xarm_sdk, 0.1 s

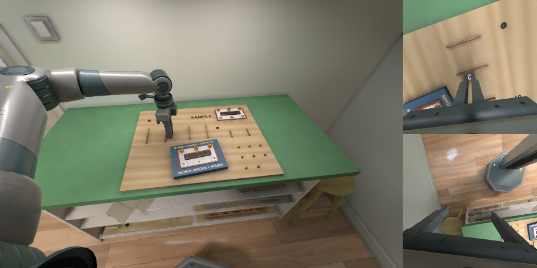R 347 -493 319, 0 0 -100, 0 100 0, 128. L 616 272 26, 0 0 -100, 98 17 0, 10. Base. Head 12 44. Camera 134 17 545, 70 15 -70, 22 -98 0
right.set_servo_cartesian([347.2, -492.6, 318.6, 179.9, -0.1, 180.0])
right.set_gripper_position(850)
left.set_servo_cartesian([616.4, 272.0, 25.6, 180.0, -0.2, 100.0])
left.set_gripper_position(66)
base.move(0.0, 0.0, 0.0)
head.move(12.4, 44.3)

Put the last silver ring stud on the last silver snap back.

right.set_servo_cartesian([347.1, -492.5, 318.7, 179.9, -0.1, 180.0])
left.set_servo_cartesian([616.1, 272.2, 29.8, 180.0, -0.1, 100.1])
left.set_gripper_position(0)
base.move(-0.1, 0.1, 0.0)
